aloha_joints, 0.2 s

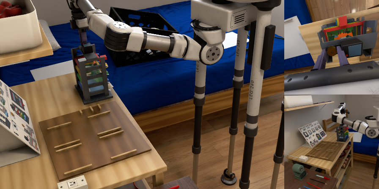R joints 18 105 81 79 76 102 93, 536 -489 239, 0 0 -100, 21 98 0, 31. Torso joints 602. Base. Camera 1178 929 878, -47 -71 -52, -81 58 -5
[0.308, 1.840, 1.415, 1.381, 1.333, 1.773, 1.617, 0.28, 0.602, 0.000, 0.000, 0.000]

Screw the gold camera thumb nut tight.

[0.309, 1.853, 1.407, 1.371, 1.324, 1.786, 1.621, 0.37, 0.602, 0.000, 0.000, 0.000]
